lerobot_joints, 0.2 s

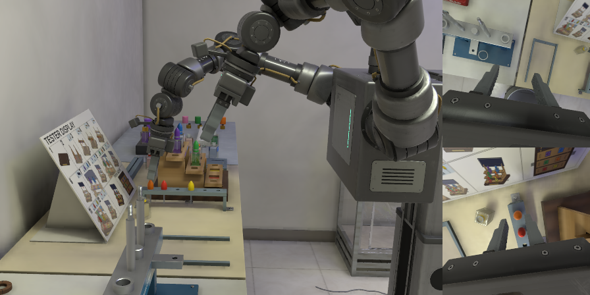R joints 110 15 -120 83 -63 11 -21, 638 -161 106, 21 0 -98, 0 -100 0, 32. L joints 156 42 -123 130 -69 20 -7, 457 290 333, 42 0 -91, 0 -100 0, 62. Torso joints 713. Base. Camera 416 1228 529, 2 -97 -24, -100 -2 2
{"right_j1.pos": 110.2, "right_j2.pos": 14.5, "right_j3.pos": -120.4, "right_j4.pos": 82.7, "right_j5.pos": -62.8, "right_j6.pos": 11.4, "right_j7.pos": -21.4, "right_grip.pos": 29, "left_j1.pos": 155.6, "left_j2.pos": 42.2, "left_j3.pos": -122.6, "left_j4.pos": 129.9, "left_j5.pos": -68.6, "left_j6.pos": 19.9, "left_j7.pos": -6.9, "left_grip.pos": 56, "t1.pos": 713.1, "forward.pos": 0.0, "left.pos": 0.0, "turn_left.pos": 0.0}

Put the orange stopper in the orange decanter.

{"right_j1.pos": 110.1, "right_j2.pos": 14.7, "right_j3.pos": -120.4, "right_j4.pos": 83.1, "right_j5.pos": -62.7, "right_j6.pos": 11.0, "right_j7.pos": -21.3, "right_grip.pos": 29, "left_j1.pos": 155.5, "left_j2.pos": 42.2, "left_j3.pos": -122.6, "left_j4.pos": 129.9, "left_j5.pos": -68.5, "left_j6.pos": 19.9, "left_j7.pos": -6.9, "left_grip.pos": 56, "t1.pos": 713.1, "forward.pos": -0.2, "left.pos": 0.0, "turn_left.pos": 0.0}
